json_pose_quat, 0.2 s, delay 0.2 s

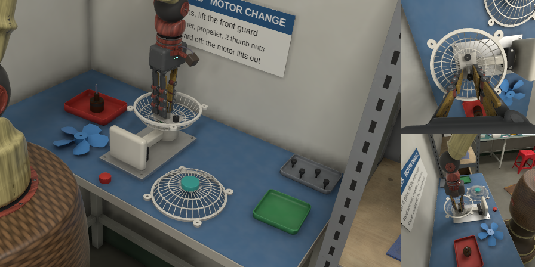R 581 133 899, -1 0 -100, -99 -11 1, 26. Base. Camera -216 -705 1565, 63 56 -54, 70 -71 9
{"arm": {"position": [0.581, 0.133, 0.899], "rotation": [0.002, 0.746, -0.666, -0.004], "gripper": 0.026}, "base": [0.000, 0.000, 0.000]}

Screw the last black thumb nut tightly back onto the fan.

{"arm": {"position": [0.568, 0.152, 0.898], "rotation": [0.003, 0.746, -0.666, -0.001]}}
